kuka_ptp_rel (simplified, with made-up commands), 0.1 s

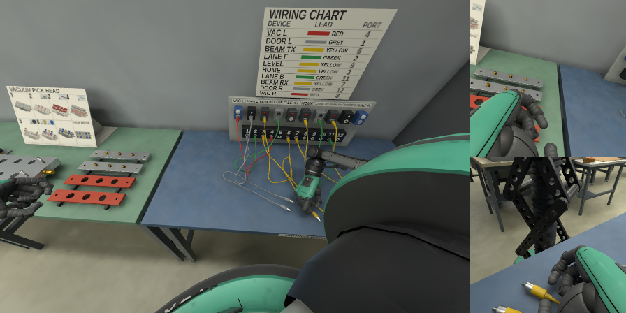R joints -6 66 -18 79 100 -101 -94, 175 -440 15, -56 -7 -82, -12 99 1, 11, tips 18 28 106, 18 65 108, 6 43 74, -10 40 66, -21 39 60. L joints 28 67 -29 87 121 -59 -3, 481 289 224, -22 -73 -65, -97 24 5, 11, tips 18 -28 106, 17 -65 108, 6 -43 74, -10 -40 66, -21 -39 60. Torso joints 386. Base. Head -28 45. Camera 79 -38 596, 61 -33 -72, -47 -88 1

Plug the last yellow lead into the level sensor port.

R: PTP_REL {A1 -0.50, A2 -0.04, A3 0.01, A4 0.02, A5 -0.05, A6 0.42, A7 -0.24}
R: GRIP(11.3)
L: GRIP(11.9)
